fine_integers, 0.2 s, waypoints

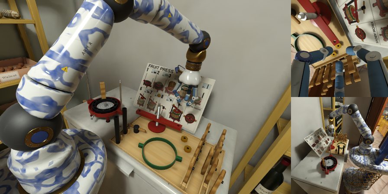R 553 -186 202, -1 1 -100, 52 -85 -1, 32, tips 0 -24 147, 21 12 147, -21 12 147. Base. Camera 9 -330 514, 72 48 -50, 58 -81 5
55338,-18579,20207,-30146,-8463,39,3230,0,-2404,14671,2106,1199,14709,-2109,1181,14700,0,0,0

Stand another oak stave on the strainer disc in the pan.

54817,-24994,19904,-31023,-4492,9,3198,0,-2409,14668,2120,1196,14705,-2123,1178,14695,-3,-5,0
